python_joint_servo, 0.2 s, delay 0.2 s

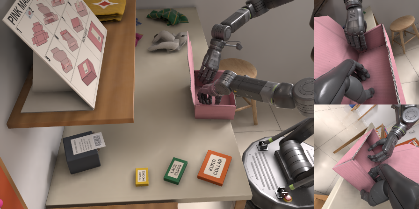R joints 42 39 -60 93 64 -46 -45, 492 -117 831, 34 -5 -94, 19 98 2, 26, tips 16 32 123, 21 71 125, 4 73 125, -12 69 122, -27 70 109. L joints 64 28 -88 76 89 -41 -33, 497 48 817, 0 0 -100, -31 95 0, 28, tips 16 -24 124, 21 -66 125, 4 -67 124, -13 -70 122, -27 -71 109. Torso joints 352. Base. Camera 785 1086 1750, -4 -75 -66, -100 7 -2
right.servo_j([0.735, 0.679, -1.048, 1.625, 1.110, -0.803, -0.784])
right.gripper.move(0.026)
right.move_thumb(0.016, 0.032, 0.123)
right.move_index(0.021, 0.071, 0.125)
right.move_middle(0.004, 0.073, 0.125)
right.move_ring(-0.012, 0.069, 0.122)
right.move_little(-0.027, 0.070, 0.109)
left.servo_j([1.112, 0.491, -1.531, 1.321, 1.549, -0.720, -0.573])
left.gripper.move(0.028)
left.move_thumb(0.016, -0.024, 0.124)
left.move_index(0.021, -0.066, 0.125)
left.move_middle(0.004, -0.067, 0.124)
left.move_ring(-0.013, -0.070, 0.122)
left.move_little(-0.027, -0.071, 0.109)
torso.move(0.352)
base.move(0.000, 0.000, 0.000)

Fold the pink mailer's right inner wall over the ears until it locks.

right.servo_j([0.733, 0.679, -1.048, 1.627, 1.104, -0.803, -0.778])
right.gripper.move(0.008)
right.move_thumb(0.016, 0.042, 0.121)
right.move_index(0.021, 0.061, 0.124)
right.move_middle(0.004, 0.068, 0.124)
right.move_ring(-0.012, 0.068, 0.121)
right.move_little(-0.027, 0.067, 0.109)
left.servo_j([1.111, 0.492, -1.527, 1.325, 1.543, -0.721, -0.569])
left.gripper.move(0.017)
left.move_thumb(0.015, -0.034, 0.123)
left.move_index(0.021, -0.064, 0.124)
left.move_middle(0.004, -0.068, 0.125)
left.move_little(-0.027, -0.072, 0.109)
base.move(0.000, 0.000, -0.001)
